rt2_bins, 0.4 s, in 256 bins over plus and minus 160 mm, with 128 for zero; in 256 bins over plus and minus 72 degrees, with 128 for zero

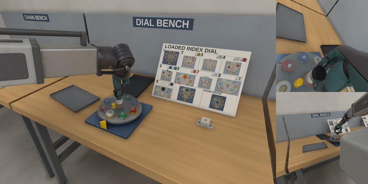R 649 -179 119, -1 0 -100, 73 68 -1, 30, tips 16 25 122, 24 71 123, 6 69 123, -8 28 66, -17 31 57. Base. Camera 138 -590 494, 74 45 -50, 50 -86 -3

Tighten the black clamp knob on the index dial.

0 128 128 128 128 128 48 213 128 128 128 128 128 128 128 128 128 128 128 127 128 128 128 128 128 128
